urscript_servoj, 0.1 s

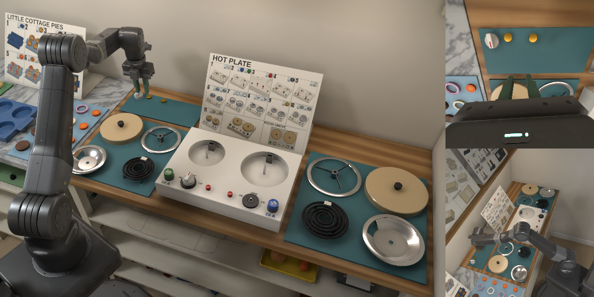R joints -31 57 47 0 76 8, 671 284 116, -1 -1 -100, 38 -93 0, 27. Torso joints 480. Base. Camera -101 -733 1019, 55 44 -71, 62 -79 -1
servoj([-0.5325, 0.9920, 0.8262, -0.0025, 1.3288, 0.1463])
rq_move(192)
set_torso([0.480])
set_base([0.000, 0.000, 0.0000])

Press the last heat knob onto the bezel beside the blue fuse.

servoj([-0.5750, 1.1134, 0.6100, -0.0042, 1.4174, 0.1811])
set_base([0.000, 0.000, -0.0001])
